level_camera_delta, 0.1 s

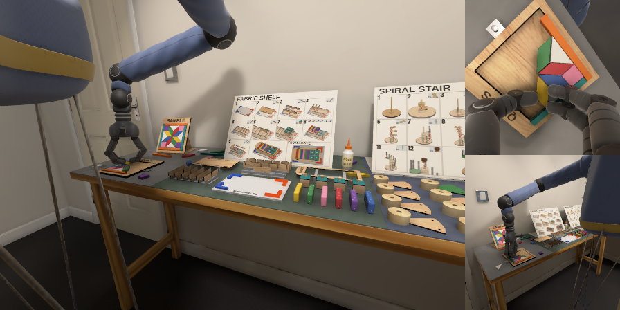R -458 238 842, -6 100 -7, -94 -8 -33, 13, tips 0 -19 159, 15 17 161, -15 17 160. Camera 254, -1 26 97, 100 5 0

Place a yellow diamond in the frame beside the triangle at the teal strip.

R500500500500500500487t500502499i500498499m500498500
